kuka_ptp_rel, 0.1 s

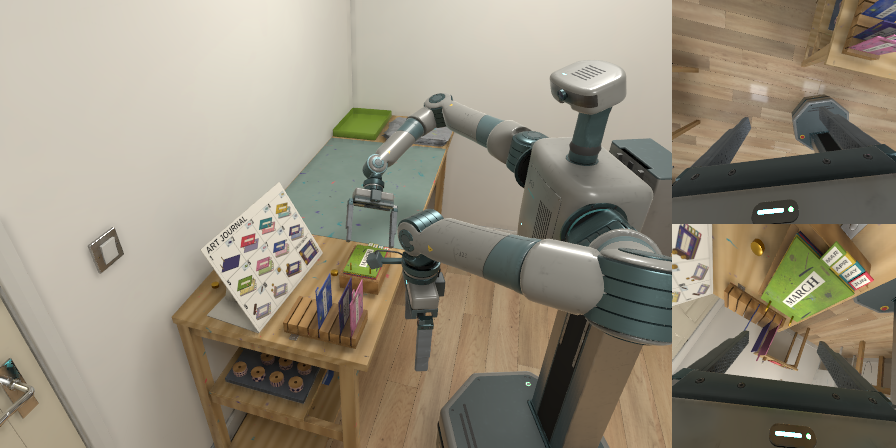R joints 94 70 -114 114 -44 37 -90, 527 -228 154, 12 79 -60, -96 -5 -26, 128. L joints 140 53 -134 124 113 -75 57, 473 311 289, 0 0 -100, 0 -100 0, 128. Torso joints 711. Base. Camera 612 986 1013, 1 -84 -55, -100 1 -4

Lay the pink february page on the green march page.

R: PTP_REL {A1 2.94, A2 -2.59, A3 -1.55, A4 0.58, A5 -3.02, A6 0.66, A7 2.43}
L: PTP_REL {A1 0.06, A2 0.01, A3 0.02, A4 -0.02, A5 0.06, A6 -0.06, A7 -0.02}
